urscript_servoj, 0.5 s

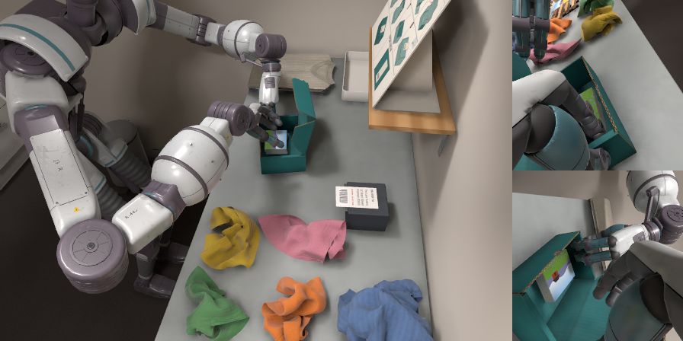R joints 84 50 -76 128 61 -39 -45, 592 18 961, 63 25 -73, -33 94 3, 62, tips 21 17 154, 30 99 155, 6 99 154. L joints 40 54 -26 121 79 -73 -37, 528 206 862, 0 0 -100, -22 98 0, 3, tips 22 -44 153, 30 -68 154, 6 -69 154. Torso joints 472. Base. Camera 774 -873 1728, -19 68 -71, 98 21 -7
servoj([1.4670, 0.8779, -1.3275, 2.2297, 1.0697, -0.6767, -0.7925]) # right
rq_move(122) # right
set_thumb([0.021, 0.017, 0.154]) # right
set_index([0.030, 0.099, 0.155]) # right
set_middle([0.006, 0.099, 0.154]) # right
servoj([0.7038, 0.9345, -0.4488, 2.1193, 1.3830, -1.2789, -0.6461]) # left
rq_move(248) # left
set_thumb([0.022, -0.044, 0.153]) # left
set_index([0.030, -0.068, 0.154]) # left
set_middle([0.006, -0.069, 0.154]) # left
set_torso([0.472])
set_base([0.000, 0.000, 0.0000])

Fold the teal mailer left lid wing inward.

servoj([1.5307, 0.8445, -1.3540, 2.1807, 1.2257, -0.8021, -0.7302]) # right
rq_move(151) # right
set_thumb([0.021, 0.024, 0.154]) # right
set_index([0.030, 0.091, 0.155]) # right
set_middle([0.006, 0.092, 0.154]) # right
servoj([0.6940, 0.9377, -0.4506, 2.1148, 1.3833, -1.2744, -0.6578]) # left
rq_move(243) # left
set_thumb([0.022, -0.043, 0.153]) # left
set_index([0.030, -0.069, 0.154]) # left
set_middle([0.006, -0.070, 0.154]) # left
